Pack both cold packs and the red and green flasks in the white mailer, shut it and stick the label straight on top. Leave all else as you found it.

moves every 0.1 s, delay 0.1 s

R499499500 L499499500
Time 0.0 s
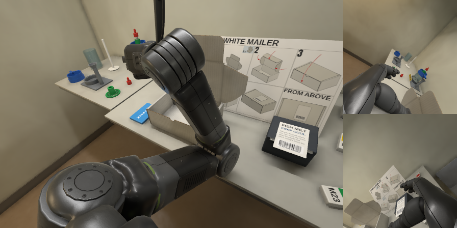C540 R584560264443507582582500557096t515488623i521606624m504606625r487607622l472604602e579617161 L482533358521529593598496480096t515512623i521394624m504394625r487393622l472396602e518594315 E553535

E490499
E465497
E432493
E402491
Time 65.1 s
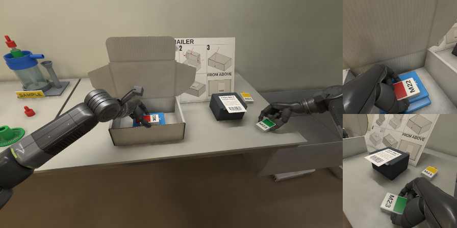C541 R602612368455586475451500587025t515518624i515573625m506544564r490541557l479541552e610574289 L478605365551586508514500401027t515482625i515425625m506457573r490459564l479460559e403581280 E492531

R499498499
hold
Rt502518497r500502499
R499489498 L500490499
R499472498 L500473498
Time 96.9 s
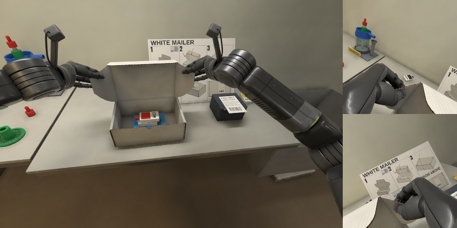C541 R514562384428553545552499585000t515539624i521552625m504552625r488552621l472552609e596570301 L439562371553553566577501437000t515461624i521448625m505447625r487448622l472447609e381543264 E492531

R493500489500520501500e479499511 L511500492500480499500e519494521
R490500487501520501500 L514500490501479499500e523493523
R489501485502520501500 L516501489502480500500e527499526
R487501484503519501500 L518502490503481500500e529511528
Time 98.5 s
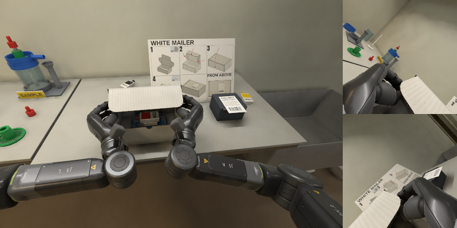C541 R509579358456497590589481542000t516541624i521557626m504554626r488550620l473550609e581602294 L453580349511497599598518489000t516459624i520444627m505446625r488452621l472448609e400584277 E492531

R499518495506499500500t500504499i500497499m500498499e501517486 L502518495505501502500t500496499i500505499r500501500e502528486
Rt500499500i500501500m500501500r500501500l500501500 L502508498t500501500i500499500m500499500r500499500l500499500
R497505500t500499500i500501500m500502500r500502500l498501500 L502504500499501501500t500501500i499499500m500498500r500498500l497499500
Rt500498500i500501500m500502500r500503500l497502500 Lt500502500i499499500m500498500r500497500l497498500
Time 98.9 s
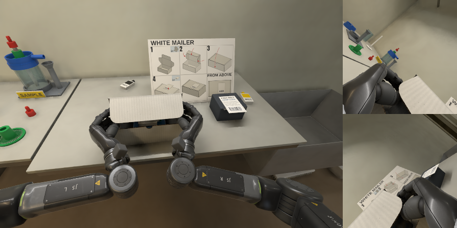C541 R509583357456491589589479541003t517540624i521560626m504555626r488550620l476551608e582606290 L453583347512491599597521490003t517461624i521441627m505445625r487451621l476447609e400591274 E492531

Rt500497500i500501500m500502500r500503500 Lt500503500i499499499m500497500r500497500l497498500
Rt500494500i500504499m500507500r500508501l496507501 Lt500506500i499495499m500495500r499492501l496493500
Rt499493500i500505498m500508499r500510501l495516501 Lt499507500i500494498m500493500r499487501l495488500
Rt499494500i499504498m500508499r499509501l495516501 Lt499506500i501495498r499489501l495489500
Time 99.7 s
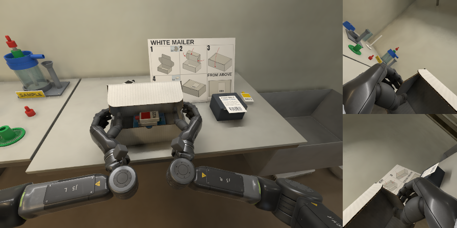C541 R508584357456492589588479542020t515531624i521567625m504565625r487563621l472568609e581606290 L454584347513493599597521489020t515469624i521433624m504435626r488436622l472432609e400591273 E492531

Rm500498500 Li500504501
Ri500497500
Ri500497500 Li500504500
Ri500497500
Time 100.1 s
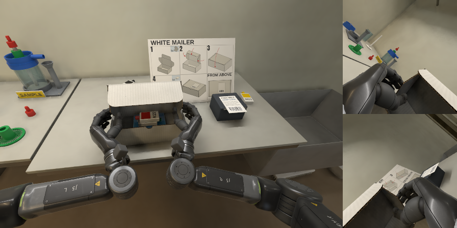C541 R508584357456493589588479542019t515531624i521566625m504563626r488564621l473566609e582606290 L454584347513493599597521489018t515469624i521436626m504436626r488436622l472434610e400591273 E492531

Ri500497500
Ri500497500
Ri500497500 L501500500
hold
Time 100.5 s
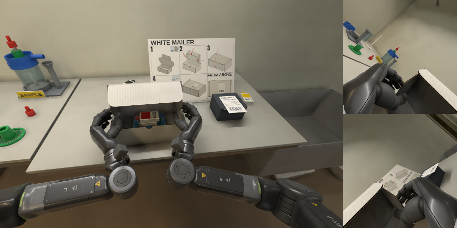C541 R508584357456493589588479542018t515531624i521564626m504563625r488564621l473566609e582606290 L454584347512493599597521489018t515469624i521437626m504436626r488436622l472434610e400591273 E492531

Ri500497499
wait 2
Li500502499
R502496496496500499500t500498501i500501500m500502500r500502500l500502500 L500496496496501500500t500502500i500500499m500499500r500498500l500498500e498503496
R505491491489499497500e503504495 L499491490488501499500i500499499e494507491
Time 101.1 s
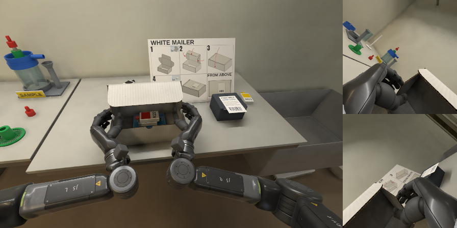C541 R508584357456493589588479542017t515531624i521563625m504563625r488564621l473566609e582606290 L454584347513493599597521489018t515469624i521437625m504436626r488436622l472434610e400591272 E492531

R507486487484498496500t500496500i500503499m500504500r500504500l500503500e503504495 L497486485483502498500t500504500i500497500m500497500r500496500l500497500e494510488
R507486485482498496500i500503499e502498501 L498485484481503498500i500497500e497511490
R510488488483498494500t500497500i500504500m500503500r500503500l500503500 L499483484481504501500t500504500i500495500m500496500r500496500l500496500e500509493
R516492492486497489500i500502501 L502480484482506506500e502503500
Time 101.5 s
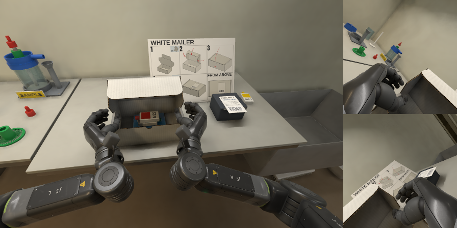C541 R511580352454513588586484548024t515527624i521566625m504567625r488567621l473569609e583606289 L453581343516514598597516482024t515473624i521434625m504434626r488433622l472431609e399595269 E492531

R525497497492496483500i500500501l500501500 L506474485484508513500t500505500i500495500m500495500r500496500l500496500e500489508
R535503502499495478500i500499500 L511469486486510519500l500497500e498475516
R540506506504494474500t500501500i500499500m500499500r500499500l500499500 L515467489487512523500t500505500i500496500m500495500r500495500l500496500e499466520
R542509507505494472500 L518470496487514525500e502464521
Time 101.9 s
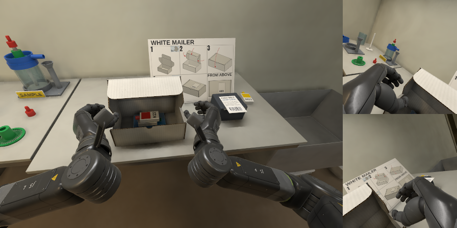C541 R523581351456536582576467555027t515525625i521568625m504568625r488569621l473571609e601596286 L456570335521543588589528464035t515478624i521428625m504428626r488428622l472426610e399587274 E492531

R540508507505494472500i500499500 L520474506488514524500t500505500i500496500m500496500r500495500l500495500e506465520
R541509507504494472500r500499500 L522478515487514524500e510464521
R541509508504494472500t500501500i500499500m500499500l500499500 L524481521487513524500t500505500i500495500m500496500r500496500l500495500e514464520
R540509507504494473500 L525483524487513523500e517466519
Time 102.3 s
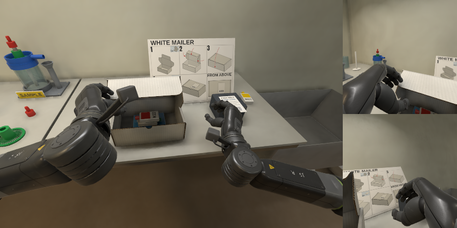C541 R541585355466547582551436558026t515526625i521567625m504567625r488567621l473570609e620582274 L465561339518566573566547441044t515483624i521424625m504424625r488423622l472421610e402572283 E492531

R540509507505494472500t500501500i500499500r500499500 L526483526488513523500t500504500i500496500m500496500r500496500l500496500e519466518
R540510507505494472500 L526484527488514524500t500503500i500497500m500496500r500496500
R539509507504494473500t500501500i500499500m500499500r500499500l499499500 L526484526488514524500t500504500i500496500m500496500r500496500l500496500
R539509506504494472500 L526484526487514524500t500504500i500496500m500496500r500496500
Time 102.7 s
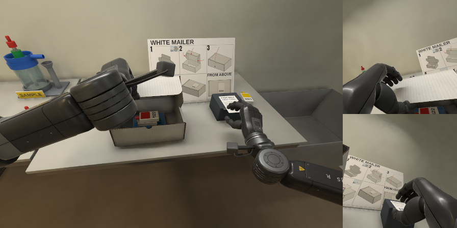C541 R558590359479552583516418556024t515527625i521566625m504566625r488566621l473569609e630570261 L475555350504583556535552422053t515487624i521419625m504419626r488418622l472416610e411557290 E492531

R531507505504496478500l500499500 L520487520490510518500
R514503502502498490500 L509493509496505508500
hold
R498497499
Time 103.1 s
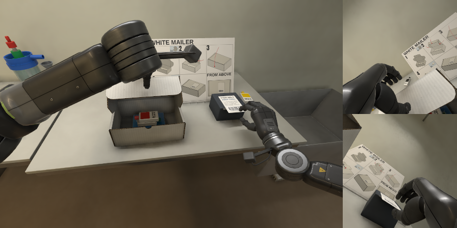C541 R568593361488553584492415552022t515528625i521565625m504565625r488566621l473568609e632566257 L482551356492588546514547413059t515490624i521416625m504416626r488415622l472414610e417550292 E492531

R499497499500500500500
hold
L500501500
R499499499 L498509507
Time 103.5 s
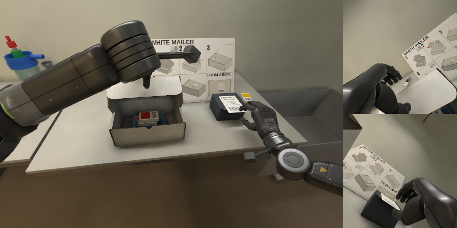C541 R569593361488553584492415553022t515528625i521565625m504565625r488566621l473568609e633566257 L482551356493588546514547413059t515490624i521416625m504416626r488415622l472414610e417551292 E492531

L496519512t500497500i500503500m500503500r500502500l500502500
L497526510t500495500m500501500r500503500l500503500e497512499
L498528504501500500500t501489499i500505500m500503499r500507500l500506500
L499527495506500501500t501484498i500508500m500504499l500505500
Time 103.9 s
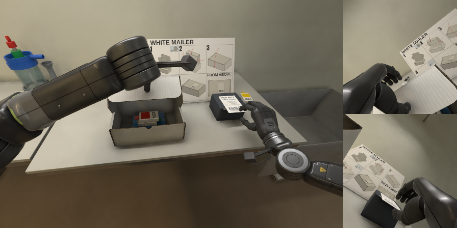C541 R568593361488553584492415553022t515528625i521565625m504565625r488566621l473568609e632566257 L481560360493588546514547413054t515487624i521419625m504417626r488417622l473416610e416556292 E492531

L500527488512499502500t501481497i499511499m500507499r500505500l500504500
L502524484517500503500t501484497i499510499m500506499r500503499l500504500
L502523483519500503500t501486498i500511499m500506500r500503499l500505500
L501523483519500503500t500494499i500508499m500505500r500502500l500506500e495520495
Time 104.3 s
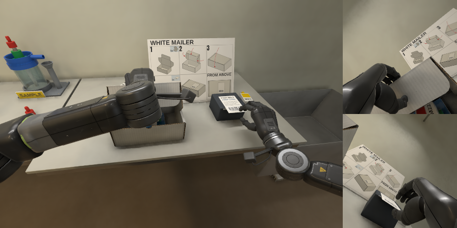C541 R568593361488553584492415553022t515528625i521565625m504565625r488566621l473568609e632566257 L482569357490580559513560421033t516472622i520425625m504423624r488423622l473422610e414563291 E492531

L501525484519500503500t500499500r500501500l500505500e497519495
L501527487519500503500t499502501i500504500l500504500e500521495
L501528488517500503500t500502501i500502500m500501500l500502500e502522495
L501520490505500501500t500499500i501500500m500499500l500499500
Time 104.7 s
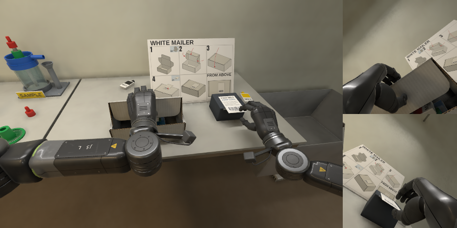C541 R568593361488553584492415552022t515528625i521565625m504565625r488566621l473568609e632566257 L483580351487557581509582444028t516471623i521428625m504427625r488425621l473429610e412574288 E492531

L500510492492500499500i500499500l500498500
L500502493485500497500t500499499i500499500m500498500r500498500l500497500
L500501493483500497500t500498499m500501500r500499500
L500510491489500498500t500499500i500501500m500501500r500498500l500498500e502501501
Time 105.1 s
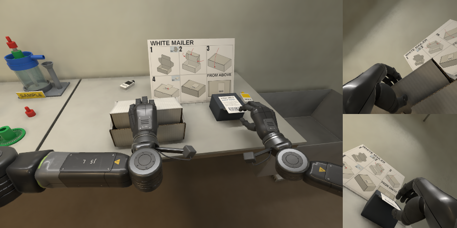C541 R568593361488553584492415553022t515528625i521565625m504565625r488566621l473568609e632566257 L483584347488566574511575435034t515472623i521424625m504424625r488424621l473426610e412575288 E492531

L501520490t500501500i500499500m500499500r500497500l500496500e502508499
L501526491501500500500t500512501i500493500m500493500r500492500l500491500e502514497
L500525492502500501500t500515502i500492500m500491500r500494500l500491500e502515496
L500521495t500513501i500493499m500493499r500497500e502512496
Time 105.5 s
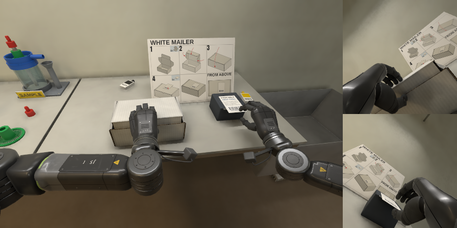C541 R568593361488553584492415553022t515528625i521565625m504565625r488566621l473568609e633566257 L484593344489570570511571431044t515477623i521419625m504418625r488419621l473419610e413579287 E492531

L499516498i500497500m500496500e502508497
L499509499t500503500
L498500499t500497500i500501500m500499500l500501500
L496482498t500492500i500505500m500502500l500502500
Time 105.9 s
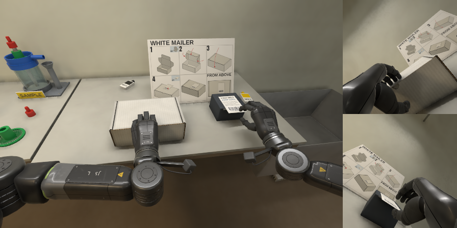C541 R568593361488553584492415553022t515528625i521565625m504565625r488566621l473568609e632566257 L484598343488569571511572431059t515487624i521413625m504412625r488417621l473416610e413581286 E492531

L491465496t500490499i500506500m500503500r500501500e492483502
L479458493501503499500t500492499i500505500r500501500e476476496
L469462493500507500500t500493499i500505500m500503500l500502500e459476484
L468475501500515500500t500503501i500504500m500504500r500505500l500503500e446479471
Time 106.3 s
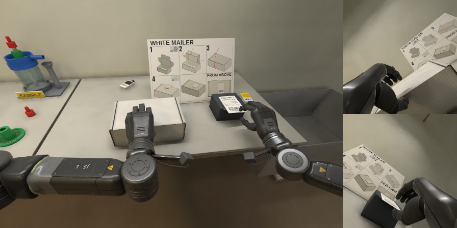C541 R568593361488553584492415553022t515528625i521565625m504565625r488566621l473568609e632566257 L478585341490569571509572431045t515477623i521419625m504415625r488418621l473418610e402573283 E492531

L474487511500524500500t500503501i500505500m500509500e443481460
L478495517500528500500i500505500m500510500r500505500l500503500e446483455
L481496518500529500500t500499500i500504500m500506500r500505500l500503500
L482497518499529500500i500504500m500505500r500505500
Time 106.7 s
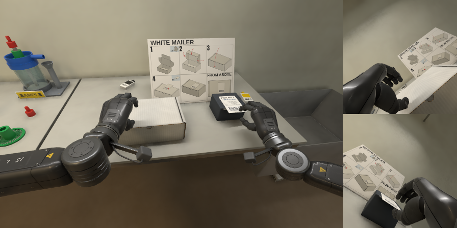C541 R569593361488553584492415553022t515528625i521565625m504565625r488566621l473568609e633566257 L470580345510570571489572431040t515479624i521424625m504423625r488422621l473421610e386567270 E492531

L482498518499529499500t500499500i500500501m499500500r500506500l500505500
L482497519500530499500t500493499i500503500m500502500r500505500l499506500
L482498520500530499500t500497500i500504500m500504500l500502500
L481496521500529499500t500497500i500506499r500503500l500503500
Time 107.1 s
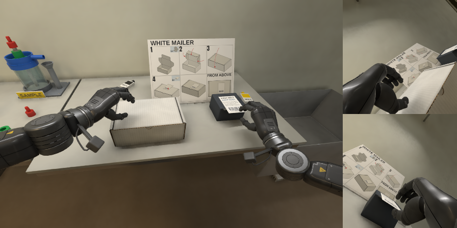C541 R569593361488553584492415553022t515528625i521565625m504565625r488566621l473568609e633566257 L463580354541570558459571443032t515475624i521428625m504427625r488430621l472427610e376556259 E492531

L481495521500529499500t500498501i500505500m500505500r500504500l500504500e515468520
L482496520500528500500i500504500m500505500
L485499517499526501500t500497499i500501500m500501500l500503500
L490498510499518501500t500499500i500501500m500502500
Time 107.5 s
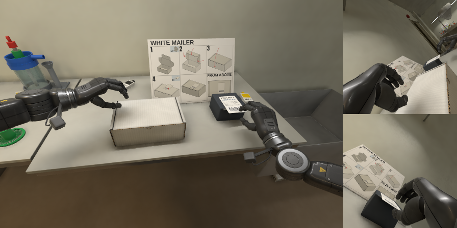C541 R569593361488553584492415553022t515528625i521565625m504565625r488566621l473568609e633566257 L456578362561570537440571464024t515472625i521434625m504433625r488434621l472431610e384547270 E492531

Lt500493499i500503500
Lt500501500i500501500
hold
hold
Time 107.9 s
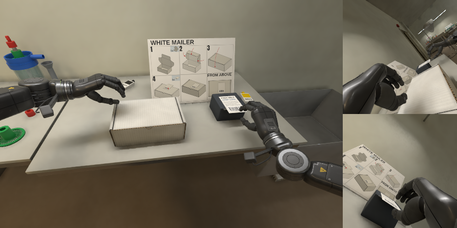C541 R569593361488553584492415552022t515528625i521565625m504565625r488566621l473568609e633566257 L455578363564571529435570471019t515469624i521436625m504435625r488434621l473432610e387547272 E492531

hold
R498504511
R496507521
R496506523
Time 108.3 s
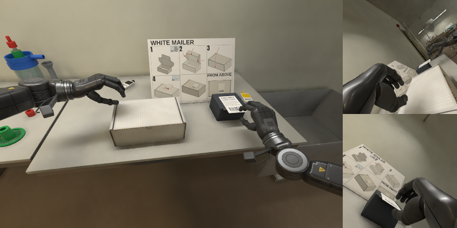C541 R568594364488553584492415553022t515528625i521565625m504565625r488566621l473568609e631569260 L455578363564571529435570470022t515472624i521435625m504435625r488434621l473432610e387547272 E492531

R497503519
R498500511
hold
hold
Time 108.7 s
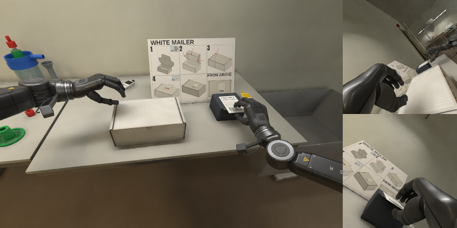C541 R567596371488553584492415553022t515528625i521565625m504565625r488566621l473568609e629572263 L455578363564571529435570470022t515472624i521435625m504435625r488434621l473432610e387547272 E492531

Rt500504500i500497500m500497500r500498500l500497500
Rt500506500i500495500m500495500r500495500l500495500
Rt500506500i500495500m500495500
Rt500506500i500494500m500495500r500495500l500495500
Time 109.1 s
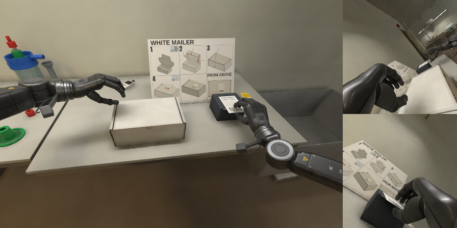C541 R567596371488553584492415553013t515533625i521561626m504561625r488562621l473564609e629572263 L455578363564571529435570470022t515472624i521435625m504435625r488434621l473432610e387547272 E492531

Rt500506500i500494500m500495500r500495500l500495500
Rt500506500i500494500m500495500r500495500l500495500
Rt500506500i500494500m500494500r500495500l500495500
Rt500505500i500494500m500494500r500495500l500495500
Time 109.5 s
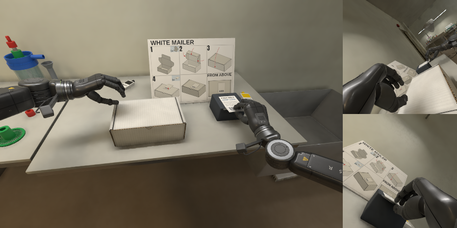C541 R567596371488553584492415553002t515539625i521555626m504556626r488557622l473559609e629572263 L455578363564571529435570470022t515472624i521435625m504435625r488434621l473432610e387547272 E492531

Rt500505498i500497499m500499499r500493500l500493500
Rt501512495i499495497m500499498
Rt502518492i499492496m500497497
Rt502518493i499490496m500496498r501497499
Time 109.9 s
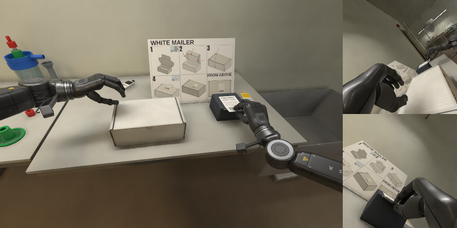C541 R567596371488553584492415552000t515541624i521554626m504555625r487552622l473552609e629572263 L455578363564571529436570470022t515472624i521435625m504435625r488434621l473432610e387547272 E492531

Rr501496498
Rt502516494
Rm501496498
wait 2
R500487501 Lt500497500i500504500m500505500r500504500l500506500
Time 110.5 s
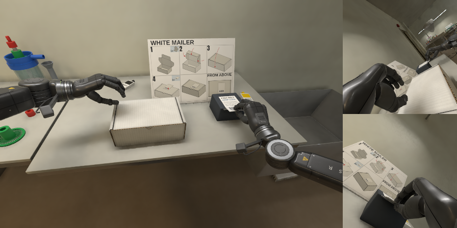C541 R567596371488553584492415552000t515542624i521554626m504554625r488552622l473551609e629572263 L455578363564571529435570470022t515472624i521435625m504435625r488434621l473432610e387547272 E492531

R499475503
R499468506 Lt500497500i500504500m500505500r500505500l500506499
R498468508 Lt500497500i500504500m500505500r500505500l500506499
R498468508e499491506 Lt500497500i500504500m500505500l500506500
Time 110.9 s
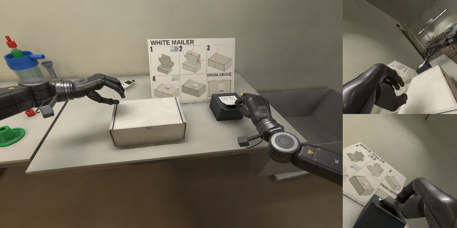C541 R567586373488553584492415553000t515543624i521553626m504554625r488548620l473551609e629569264 L455578363564571529435570470015t515469624i521439625m504440625r488439621l473438609e387547272 E492531

R498468505e499490506 Lt500497500i500504500m500505500r500505500
R495463500e500489504 Lt499497500i500505500m500505500r500505500l500505500
R487460495e499491506 Lt499497500i500505500m500505500r500505500l500504500
R467465491e491498518 Lt500497500i500505500m500504500r500505500
